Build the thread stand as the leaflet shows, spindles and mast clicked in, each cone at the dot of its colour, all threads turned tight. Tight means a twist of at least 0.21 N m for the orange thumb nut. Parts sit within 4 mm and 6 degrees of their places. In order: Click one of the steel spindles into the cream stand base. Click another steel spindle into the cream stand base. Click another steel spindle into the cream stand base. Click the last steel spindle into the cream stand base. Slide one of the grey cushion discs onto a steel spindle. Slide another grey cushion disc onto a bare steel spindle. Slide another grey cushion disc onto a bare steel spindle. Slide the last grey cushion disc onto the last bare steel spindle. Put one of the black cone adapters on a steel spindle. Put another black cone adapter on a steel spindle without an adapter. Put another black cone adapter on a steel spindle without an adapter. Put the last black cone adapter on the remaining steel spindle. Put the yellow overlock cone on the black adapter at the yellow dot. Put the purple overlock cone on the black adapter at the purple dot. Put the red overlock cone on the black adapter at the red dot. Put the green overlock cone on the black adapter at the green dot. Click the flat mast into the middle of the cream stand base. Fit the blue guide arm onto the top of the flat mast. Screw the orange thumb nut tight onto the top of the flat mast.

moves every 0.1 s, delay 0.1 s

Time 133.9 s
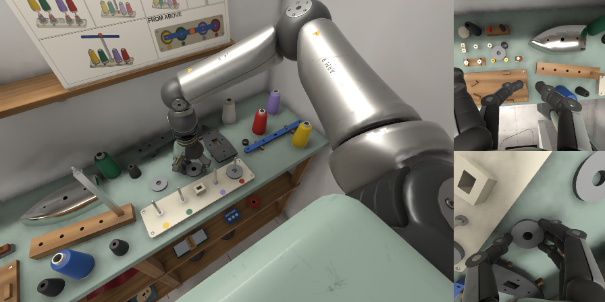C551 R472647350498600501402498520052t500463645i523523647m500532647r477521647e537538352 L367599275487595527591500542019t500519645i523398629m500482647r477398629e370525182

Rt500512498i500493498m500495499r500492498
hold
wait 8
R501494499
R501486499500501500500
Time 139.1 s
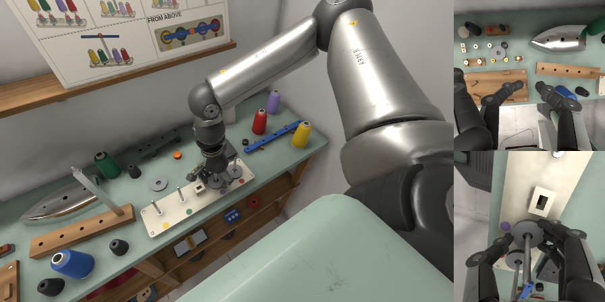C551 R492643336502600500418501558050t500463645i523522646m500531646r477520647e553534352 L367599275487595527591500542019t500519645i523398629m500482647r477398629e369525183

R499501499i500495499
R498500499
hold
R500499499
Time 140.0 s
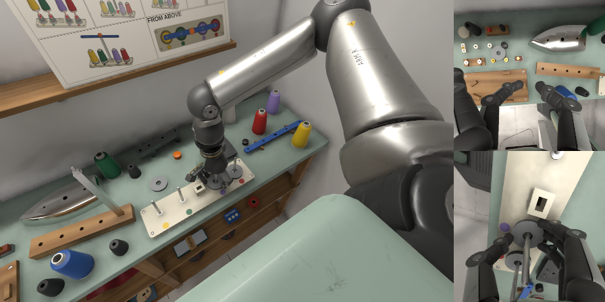C551 R492643335502600500418501558050t500463645i523522646m500531646r477520647e552534352 L367599275487595527591500542019t500519645i523398629m500482647r477398629e370525182

hold
Rt500506499i500498500m500498500r500496499
Rt500499500i500499500m500499500r500499500
R501499499i500501500m500501500r500501500
hold
Rt500499500i500501500m500502500r500501500
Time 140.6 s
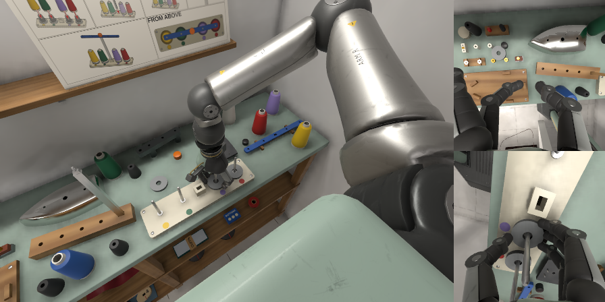C551 R492643335502600500418502558052t500462645i523523647m500531647r477521647e552534352 L367599275487595527591500542019t500519645i523398629m500482647r477398629e370525182

R501499500i500502500r500502500
Rt500495500i500506500m500505500r500506500
R501497500t500499500i500504500m500502500r500504500
R501488499t500496500i500509500m500504500r500508500
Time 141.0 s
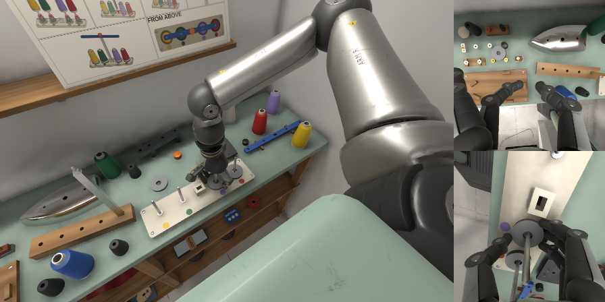C551 R492643335502600500418502558055t500460645i523525647m500534647r477524647e552534352 L367599275487595527591500542019t500519645i523398629m500482647r477398629e370525182

R500478499t500494500i500513500m500506500r500513500
R497472496t500492500i500513500m500508500r500515499e500482496
R491471492t500495500m500505500e492480495
R479474489500498500500t500498500
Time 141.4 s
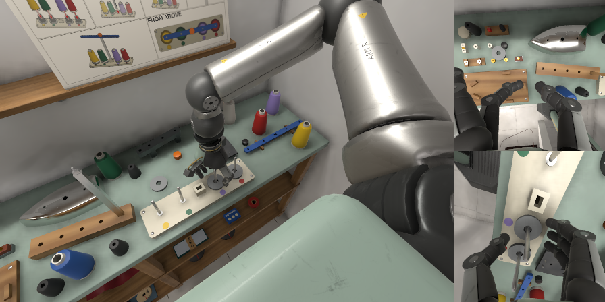C551 R491635335502600500418501558067t500455645i523538647m500540647r477536647e554529351 L367599275487595527591500542019t500519645i523398629m500482647r477398629e369525182

R467479487500495500500t500501500
R457490493500490501500t500502500
R451502500500486501500t500503500
R450510505500484501500t500503500e451504493
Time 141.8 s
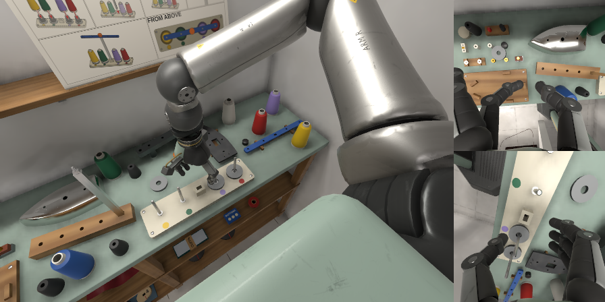C551 R478626331501600500414501551070t500453645i523541647m500542647r477542646e542524349 L367599275487595527591500542019t500519645i523398629m500482647r477398629e370525183

R451513507501483502500
R453515508501484502500
R455519508500486501500
R465521507500491501500
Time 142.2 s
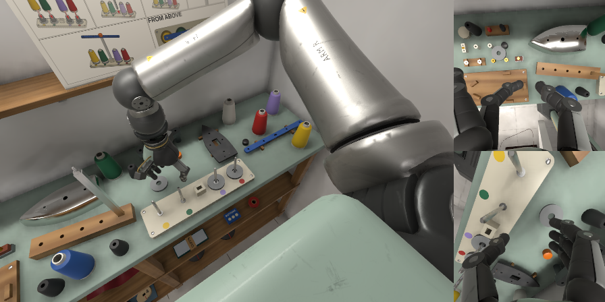C551 R456632333500600500404500529068t500456645i523541647m500542647r477542646e521527346 L367599275487595527591500542019t500519645i523398629m500482647r477398629e370525182

R476521505
R489514503501499501500
R498507501
hold
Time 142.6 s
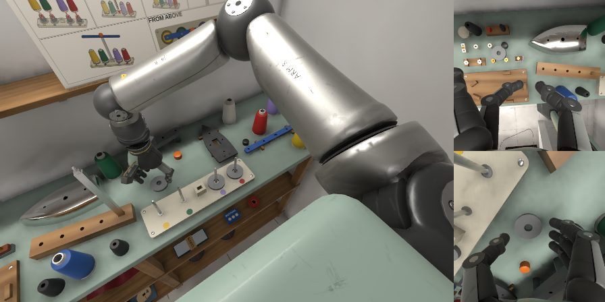C551 R444640335500600500402500520068t500456645i523541647m500542647r477542646e511534342 L368599275487595527591500542019t500519645i523398629m500482647r477398629e370525182

R502500500
hold
hold
hold
hold
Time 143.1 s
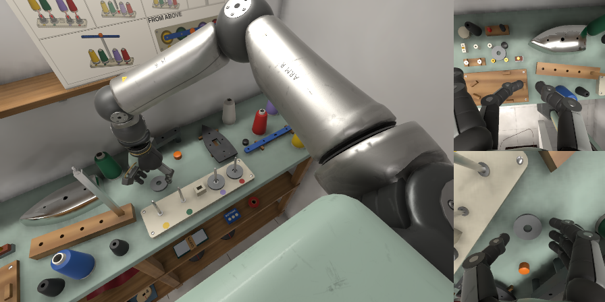C551 R444641335499600500402499520068t500456645i523541647m500542647r477542646e510534343 L368599275487595527591500542019t500519645i523398629m500482647r477398629e370525182

R501500499
R501503499
R501505499
R502505499
R502505499e498501499
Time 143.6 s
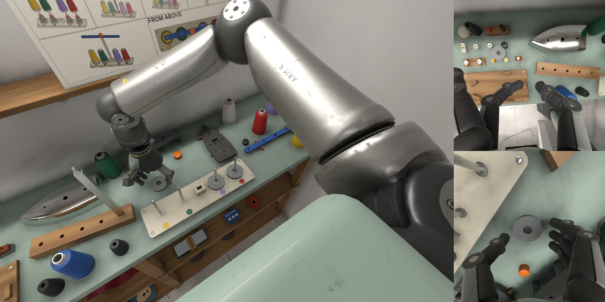C551 R444643335499600501402499521068t500456645i523541647m500542647r477542646e510535343 L368599275487595527591500542019t500519645i523398629m500482647r477398629e370525182

R502505498
R501504498
R501505499
R501505500
